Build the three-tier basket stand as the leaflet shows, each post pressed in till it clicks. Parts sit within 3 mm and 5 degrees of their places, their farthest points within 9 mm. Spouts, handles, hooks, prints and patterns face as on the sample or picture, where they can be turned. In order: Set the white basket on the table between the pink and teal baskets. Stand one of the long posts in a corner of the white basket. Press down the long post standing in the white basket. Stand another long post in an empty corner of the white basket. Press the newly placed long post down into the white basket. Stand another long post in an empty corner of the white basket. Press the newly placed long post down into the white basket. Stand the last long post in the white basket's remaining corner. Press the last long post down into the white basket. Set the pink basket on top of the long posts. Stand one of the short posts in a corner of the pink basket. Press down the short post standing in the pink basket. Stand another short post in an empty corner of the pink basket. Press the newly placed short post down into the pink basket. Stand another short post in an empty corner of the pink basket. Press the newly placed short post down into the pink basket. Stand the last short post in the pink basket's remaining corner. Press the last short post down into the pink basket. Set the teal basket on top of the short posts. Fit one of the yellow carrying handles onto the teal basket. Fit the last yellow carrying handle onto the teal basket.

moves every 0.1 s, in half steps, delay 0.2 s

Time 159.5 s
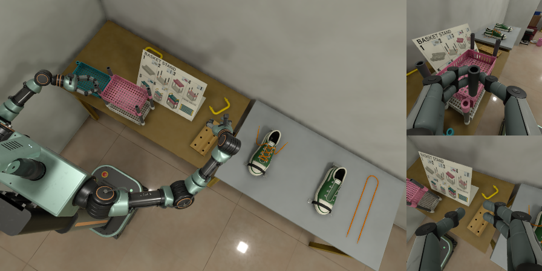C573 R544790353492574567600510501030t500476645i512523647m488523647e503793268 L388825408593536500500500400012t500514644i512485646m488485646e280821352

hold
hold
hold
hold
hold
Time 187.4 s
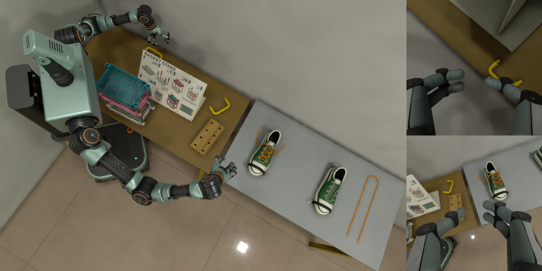C573 R554790303542574553571510430030t500476645i512523647m488523647e465793272 L469853495529595494404529497030t500524629i512477631m488477631e376821489

L490602522510526511500
L492596521510524509500
L493588519510522509500
L494568515507516506500
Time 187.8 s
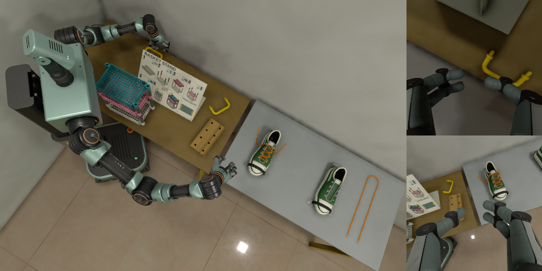C573 R554790303542574553571510430030t500476645i512523647m488523647e465793272 L467876500520598497404520518030t500524629i512477631m488477631e380828480

L494544509505510503500
L495522505503506503500
L498506501
hold
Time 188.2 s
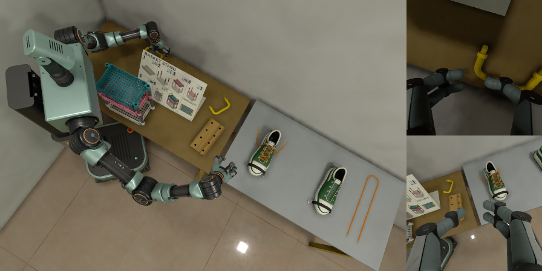C573 R554790303542574553571510430030t500476645i512523647m488523647e465793272 L466890503515599499406515530030t500524629i512477631m488477631e382831476

hold
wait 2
L500496500
hold
hold
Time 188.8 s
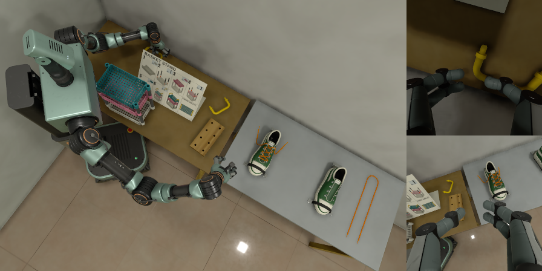C573 R554790303542574553571510430030t500476645i512523647m488523647e465793272 L466890503515599499406514530030t500524629i512477631m488477631e383831476

L498498499
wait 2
L496520499
L497540497500502500500
L497544497
L497538497
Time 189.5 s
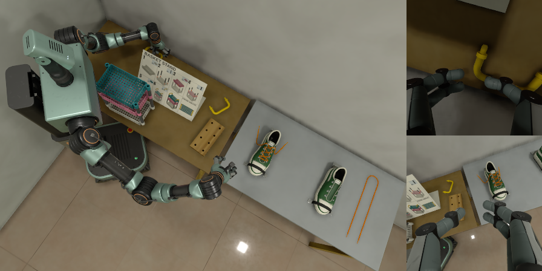C573 R554790303542574553571510430030t500476645i512523647m488523647e465793272 L466893503515599499406514530030t500524629i512477631m488477631e383832475

L498530499
L498522499
L498510499
Lt500497502i500505500m500505500
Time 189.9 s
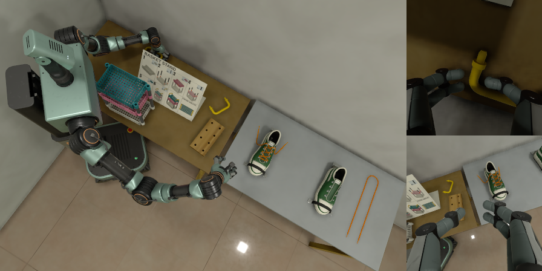C573 R554790303542574553571510430030t500476645i512523647m488523647e465793272 L466901502515599499406514531030t500524628i512477631m488477631e385833472

Lt500497502
Li500505500m500505500
Lt500498502i500505500m500505500
Li500505500m500505500
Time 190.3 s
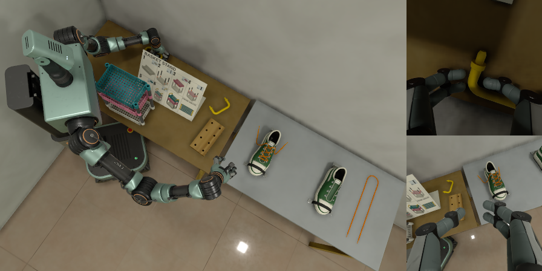C573 R554790303542574553571510430030t500476645i512523647m488523647e465793272 L466901503514599500406514531023t500521628i512481631m488481631e385833472

L499506498499500498500t500498502i500505500m500505500
Lt500497502i500505500m500505500
Li500505500m500505500
Lt500497502i500505500m500505500
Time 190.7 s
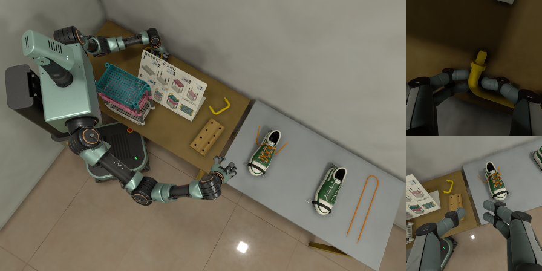C573 R554790303542574553571510430030t500476645i512523647m488523647e465793272 L466901502515599500406514531015t500518628i512486631m488486631e384833472

Lt500502502i500501500m500501500
Lt500495498i500505497m500505497
Lt500488493i500510493m500510493
Lt500484490i500514490m500514490
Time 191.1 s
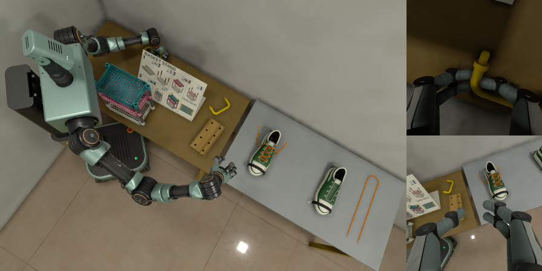C573 R554790303542574553571510430030t500476645i512523647m488523647e465793272 L466901502515599500406514531009t500516627i512490630m488490630e384833472

L498504499t500485492i500513492m500513492
Lt500485492i500514492m500514492
Lm500514493
hold
hold
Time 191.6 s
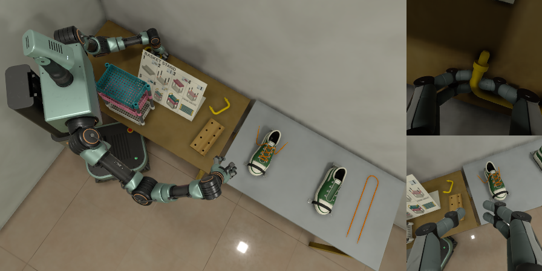C573 R554790303542574553571510430030t500476645i512523647m488523647e465793272 L466901502515599499406515531006t500514627i512491630m488491630e384833472

L498484499
L498464499
L499448502
L496444499
L483446495
L467450493501498498500
